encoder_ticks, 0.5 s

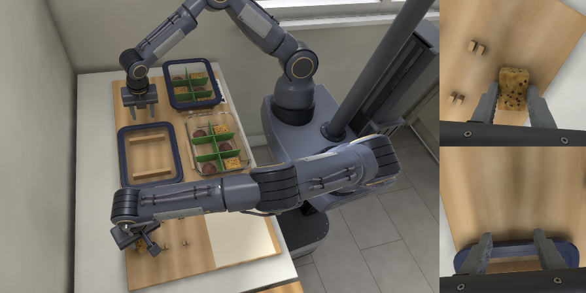R joints 18 51 20 73 -40 62 -69, 578 -282 68, 0 0 -100, -99 10 0, 52. L joints -1 75 14 36 -35 74 -58, 679 140 40, 1 0 -100, 96 27 1, 35. Torso joints 495. Base. Camera 639 430 877, -27 -51 -81, -93 35 10
2258,2627,2271,2879,1588,2757,1259,52,2036,2903,2208,2462,1649,2885,1388,35,495,0,0,2048

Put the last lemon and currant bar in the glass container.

2258,2626,2271,2879,1588,2757,1259,52,2004,2799,2215,2621,1647,2863,1603,33,495,0,0,2048
